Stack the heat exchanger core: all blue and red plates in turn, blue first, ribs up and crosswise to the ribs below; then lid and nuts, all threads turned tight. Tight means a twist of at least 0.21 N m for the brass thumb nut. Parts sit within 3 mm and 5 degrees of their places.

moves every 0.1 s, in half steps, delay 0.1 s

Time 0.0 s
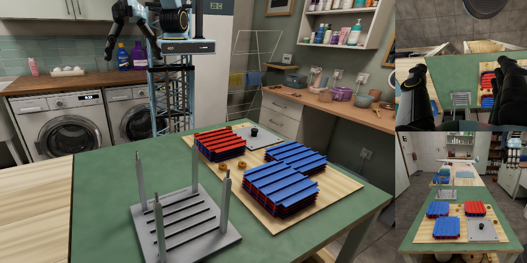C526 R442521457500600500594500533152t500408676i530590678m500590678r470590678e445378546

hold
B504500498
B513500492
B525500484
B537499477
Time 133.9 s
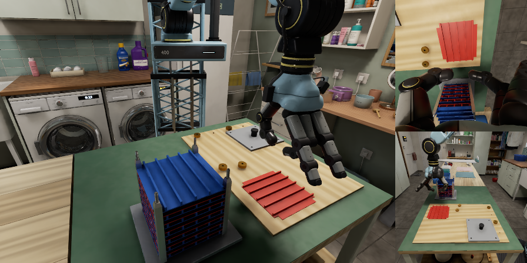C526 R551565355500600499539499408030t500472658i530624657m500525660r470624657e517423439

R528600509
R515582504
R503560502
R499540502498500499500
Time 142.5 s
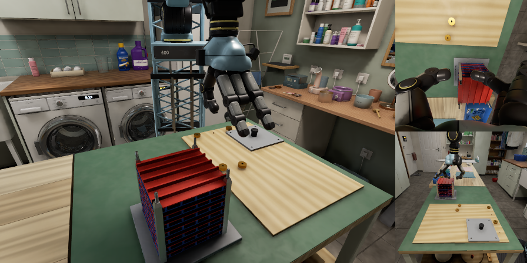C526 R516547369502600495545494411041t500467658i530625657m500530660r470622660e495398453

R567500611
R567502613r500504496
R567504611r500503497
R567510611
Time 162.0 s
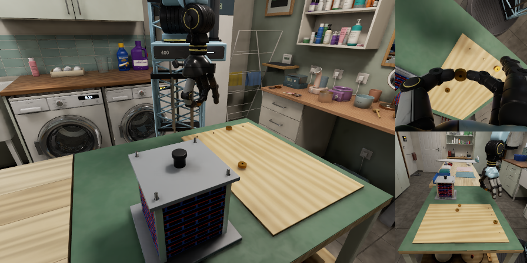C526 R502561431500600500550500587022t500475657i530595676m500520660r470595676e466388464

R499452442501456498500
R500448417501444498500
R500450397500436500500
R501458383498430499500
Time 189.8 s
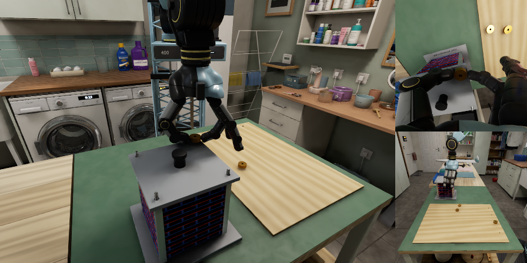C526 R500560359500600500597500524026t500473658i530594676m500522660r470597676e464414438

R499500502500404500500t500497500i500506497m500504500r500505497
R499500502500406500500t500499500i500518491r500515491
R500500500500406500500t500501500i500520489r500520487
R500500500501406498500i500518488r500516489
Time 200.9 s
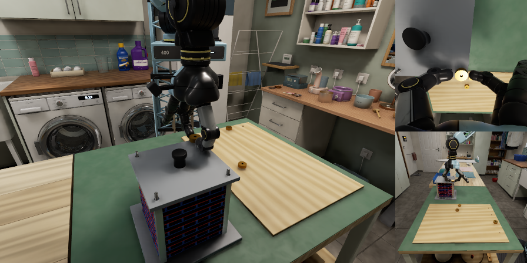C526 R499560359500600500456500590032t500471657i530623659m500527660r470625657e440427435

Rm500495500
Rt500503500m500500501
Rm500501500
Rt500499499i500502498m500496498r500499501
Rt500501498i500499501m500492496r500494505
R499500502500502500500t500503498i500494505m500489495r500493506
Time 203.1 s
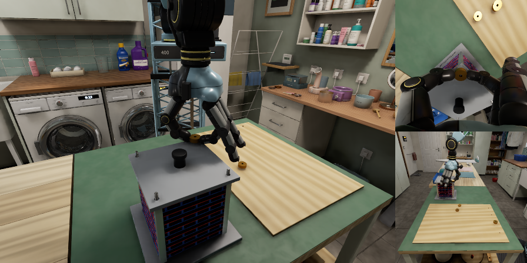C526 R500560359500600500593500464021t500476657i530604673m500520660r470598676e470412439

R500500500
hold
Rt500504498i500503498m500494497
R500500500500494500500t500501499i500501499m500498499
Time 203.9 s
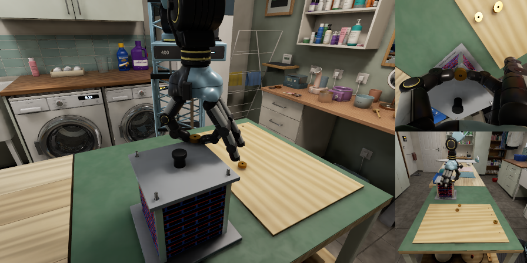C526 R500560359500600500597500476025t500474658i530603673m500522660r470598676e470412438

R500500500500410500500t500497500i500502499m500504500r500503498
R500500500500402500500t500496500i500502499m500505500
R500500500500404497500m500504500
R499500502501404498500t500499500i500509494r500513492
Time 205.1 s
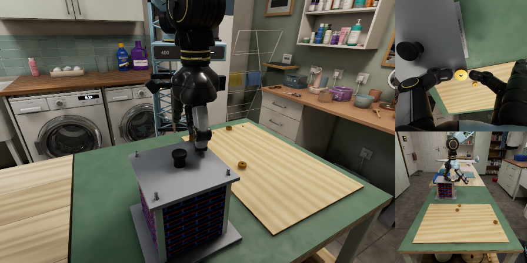C526 R499560359500600500472500596033t500471658i530619662m500527660r470624658e442425435

Ri500503497
hold
Ri500505496
Rt500501500m500499500
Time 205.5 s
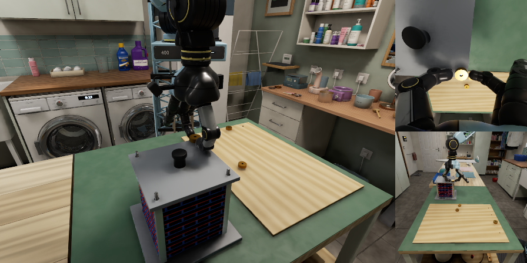C526 R500560359500600500456500590033t500471658i530618663m500527660r470624657e440427435

Rt500505500m500495500
hold
Rm500495500
Rt500503500m500499500
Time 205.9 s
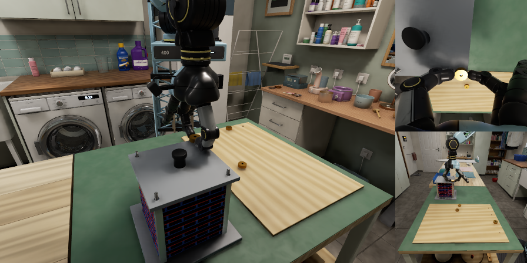C526 R499560359500600500457500590026t500474658i530623659m500523660r470624657e440427435

Rt500499500m500498499
Rt500501498i500499500m500494497r500496503
Rt500503498i500495504m500491496r500493506
R500500500500502500500t500504498i500492506m500491496r500492506
R500498500500528500500t500505498i500493505m500490496r500492506
R501498498500558500500i500496503r500492506
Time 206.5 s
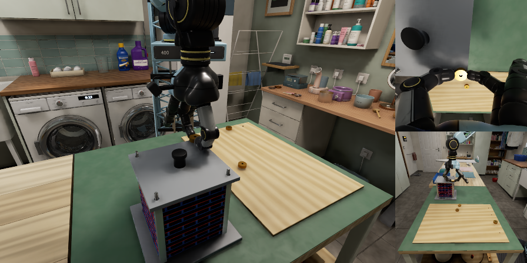C526 R499560359500600500457500590023t500475657i530614666m500521660r470618662e440427435

R501500498500576500500t500505498i500499500r500492505
R500498500500586500500i500501499r500492505e529478504
R502498501500590500500i500501499r500492505
R500498500500592500500r500492505
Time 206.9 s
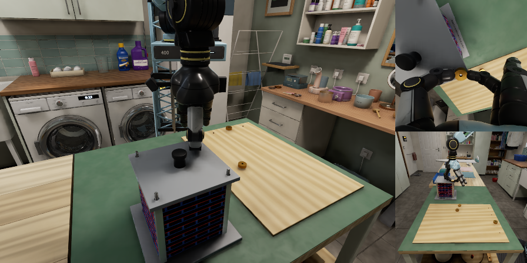C526 R500560359500600500509500600022t500475657i530605672m500521660r470608669e446423436

R503498500500594503500t500505498r500492505
R502500501502594501500r500493504
R500498500500594500500
R500498500500594500500
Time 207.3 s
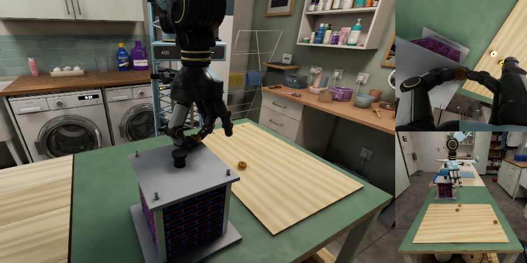C526 R500560359500600500572500570022t500475657i530603673m500521660r470599675e455418437

R500500500500596503500
R500500500500596503500
R500498500500598500500
R500498500500590500500
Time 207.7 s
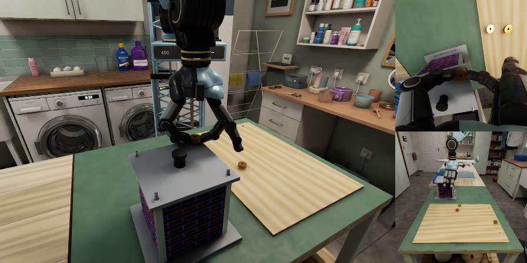C526 R500560359500600500599500513022t500475657i530603673m500521660r470597676e465414438

R500500500500556500500
hold
R500498500500502500500
hold
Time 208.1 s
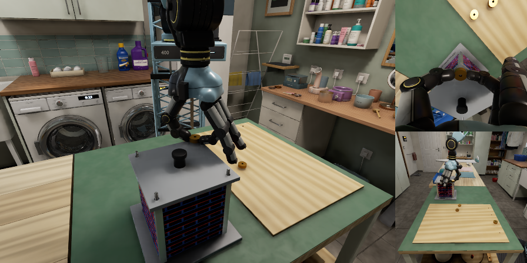C526 R500560359501600500592499461022t500475657i530603673m500520660r470597676e471412439

Rt500504498i500504498m500493497
R500500503500494500500t500501499i500501499m500498499
R502500501500486500500t500499500i500499500m500501500
R500498500500472500500i500499501
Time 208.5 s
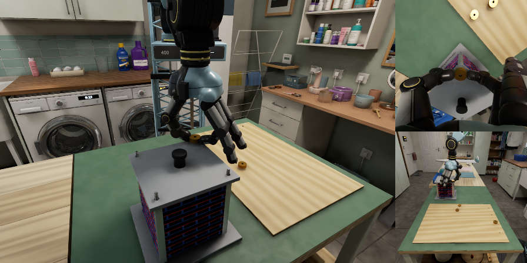C526 R500560359501600500593499463023t500475657i530605672m500521660r470597676e471412439

R500500500500454500500t500499500m500501500
R500500500500430500500t500499500m500501500
R500500500500410500500t500497500i500502499m500504500r500503498
R499500502500402500500t500496500m500505500
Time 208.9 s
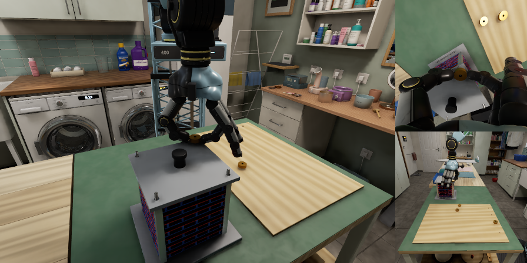C526 R500560359500600500600500497026t500473657i530604673m500522660r470597676e466413438

R500500500500404500500t500496500
R500500500500404500500t500499500i500509494m500502500r500513493
R500500500498404499500i500512491r500518489
R499500502498406499500i500509494r500516489e448524496
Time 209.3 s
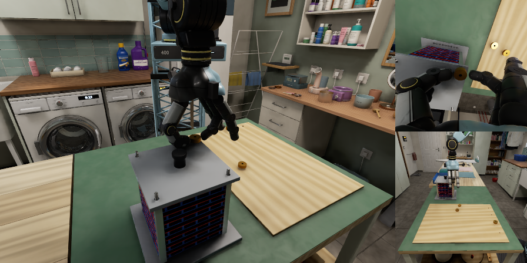C526 R500560359500600500576500565034t500470657i530608671m500527660r470603673e457417437

R499500502500408500500i500512490r500510492
R498500499501408498500i500509493r500509493
R500500500501408498500i500508493
R500500500500408500500r500504496
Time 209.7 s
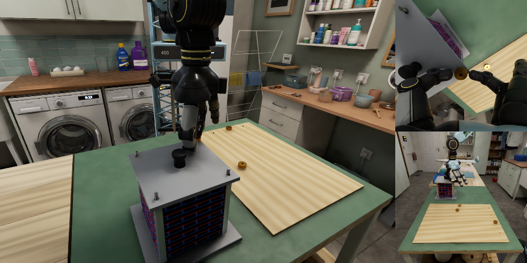C526 R500560359500600500515500599033t500470657i530620661m500527660r470620661e446422436

R500500500498414499500r500502498
R500500500500444500500
R498500499500480500500
hold
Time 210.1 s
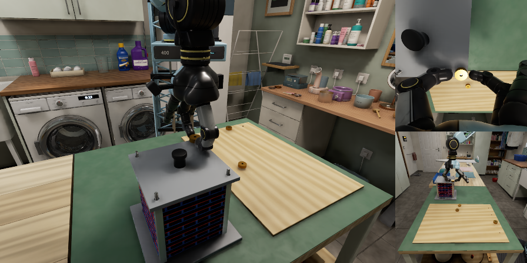C526 R499560359500600500457500590033t500470657i530624657m500527660r470624657e439427435

hold
R499500502t500501501m500498500
Rt500505501m500495500
Rm500495500
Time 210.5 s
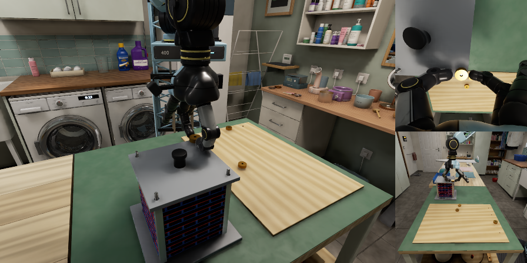C526 R499560359500600500456500590033t500470658i530624657m500527660r470625657e439427435

Rt500505500m500495500
Rt500504500m500500499
Rt500499499m500498499
Rt500501498i500497503m500494497r500496503
Rt500503497i500493506m500490496r500493506
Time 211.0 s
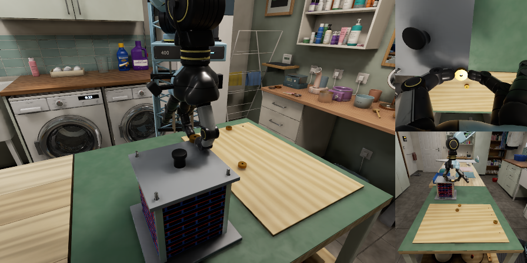C526 R499560359500600500456500590025t500475658i530624657m500524660r470625657e439427435

R500500500500504500500i500493506m500490496r500493506
R501498498500528500500t500505498i500492506m500490496r500492506
R503498500500556500500i500492506r500492506
R503498500500578500500t500505498i500492506m500490496r500492505
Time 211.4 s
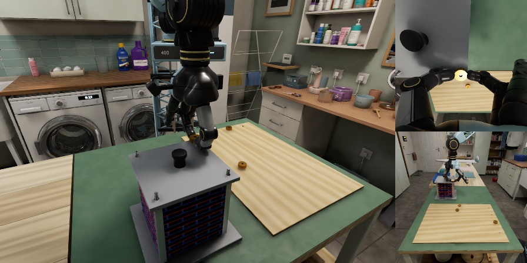C526 R499560359500600500464500593023t500475657i530617663m500521660r470617663e440426435

R503498500500588500500i500492505r500492505
R503500500500590500500i500492505r500492505
R502500501502592501500i500493504r500492505e538478503
R502498501502594501500i500493504r500492505
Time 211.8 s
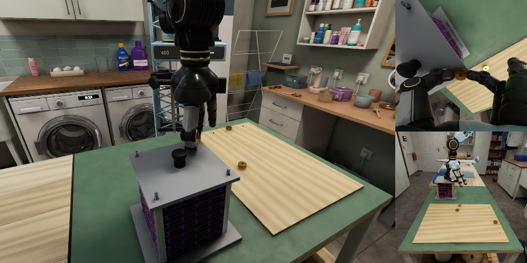C526 R500560359501600500526500597023t500475657i530607670m500521660r470607670e448421436

R501500498502594501500r500491504
R501498498499594502500i500495502r500493503
R500498500499594502500
R500500500500596500500i500497501r500498501
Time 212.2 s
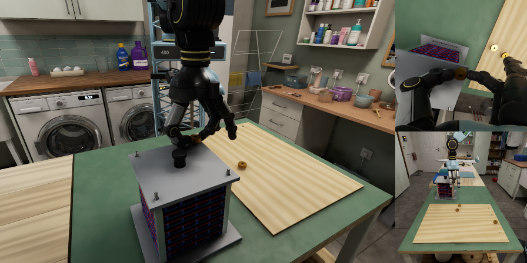C526 R500560359500600500583500556023t500475657i530600674m500521660r470596675e457416437

R500500500502596501500i500496501
R500498500502596501500
R500498500500590500500
R500498500500556500500
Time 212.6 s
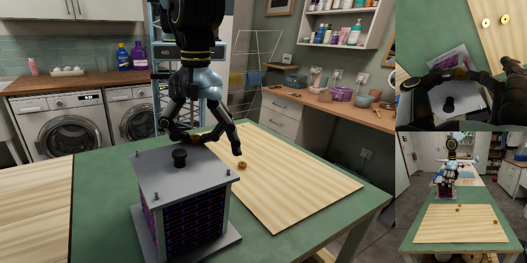C526 R500560359500600500600500495022t500475657i530595676m500520660r470595676e467413438

R500498500499520502500
hold
hold
R500500500502494501500t500504498m500493497
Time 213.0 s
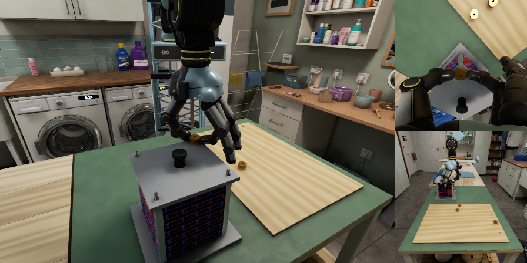C526 R500560359500600499592500461022t500475658i530594676m500520660r470595676e471412439

R500500500502486501500t500501499m500498499
R502498501500472500500t500499500m500501500
R500498503500454500500
R499500502501430498500t500499500m500501500
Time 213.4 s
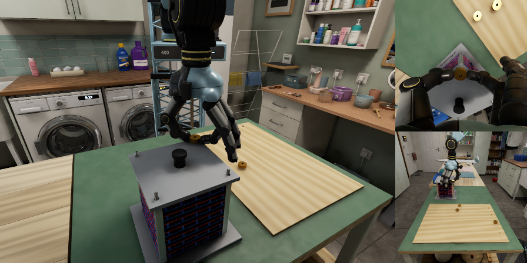C526 R500560359500600500595500468023t500474658i530594676m500521660r470595676e470412438

R500502500501410498500t500499500m500501500
R498500499500402500500t500497500i500504498m500504500r500504498
R500498500498404499500t500496500m500505500
R502500501498404499500t500497500i500507497r500507497e446522495
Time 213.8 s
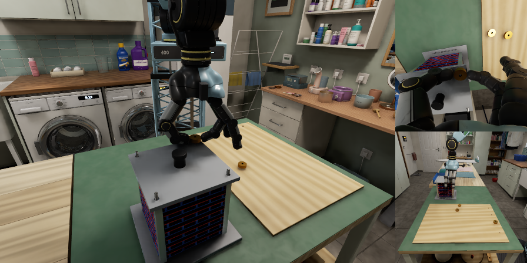C526 R500560359500600500594500533028t500472658i530595676m500523660r470595676e461415437

R499500502500404500500t500499500i500513493r500516491
R497500500500406500500t500501500i500520488r500520488
R500500500501408498500i500518488r500518488
R500500500501408498500i500514490r500512491
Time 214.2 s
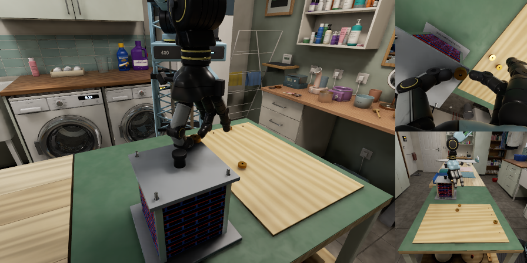C526 R500560359500600500548500588034t500470657i530609668m500527660r470611667e451420436

R498502499500408500500r500507494
R498500499498408499500i500505496
R500500500498414499500
R498500499500444500500r500501499
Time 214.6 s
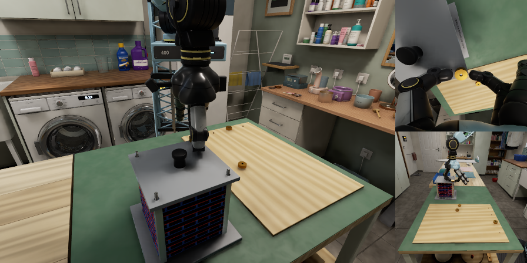C526 R500560359500600500480500598033t500471658i530623658m500527660r470623658e442425435

Ri500501499
R502500501500498500500
hold
Rt500501500m500498500
